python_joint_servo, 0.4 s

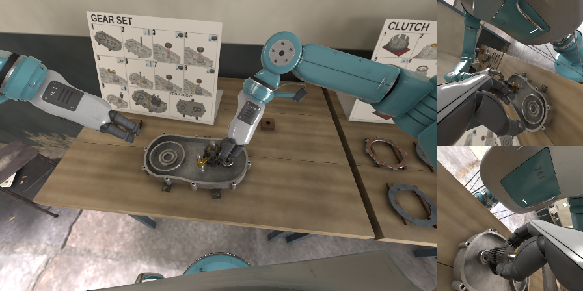R joints 84 36 -76 104 113 -78 -92, 415 -68 107, 19 25 -95, -86 50 -4, 36, tips 15 20 124, 24 69 125, 6 72 125. L joints 81 61 -57 121 108 -74 -58, 422 178 185, 31 -6 -95, 34 94 5, 47, tips 15 -16 125, 24 -78 126, 6 -78 126. Torso joints 254. Base. Head -6 55. Camera 161 -8 477, 57 -6 -82, -11 -99 0
right.servo_j([1.475, 0.635, -1.326, 1.816, 1.966, -1.366, -1.608])
right.gripper.move(0.036)
right.move_thumb(0.015, 0.020, 0.124)
right.move_index(0.024, 0.069, 0.125)
right.move_middle(0.006, 0.072, 0.125)
left.servo_j([1.407, 1.063, -0.993, 2.120, 1.880, -1.298, -1.012])
left.gripper.move(0.047)
left.move_thumb(0.015, -0.016, 0.125)
left.move_index(0.024, -0.078, 0.126)
left.move_middle(0.006, -0.078, 0.126)
torso.move(0.254)
base.move(0.000, 0.000, 0.000)
head.move(-0.112, 0.963)

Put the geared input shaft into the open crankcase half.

right.servo_j([1.429, 0.712, -1.292, 1.931, 1.911, -1.264, -1.648])
right.gripper.move(0.021)
right.move_thumb(0.016, 0.039, 0.119)
right.move_index(0.023, 0.061, 0.123)
right.move_middle(0.006, 0.063, 0.122)
left.move_thumb(0.015, -0.015, 0.125)
left.move_index(0.024, -0.078, 0.125)
head.move(-0.110, 0.962)
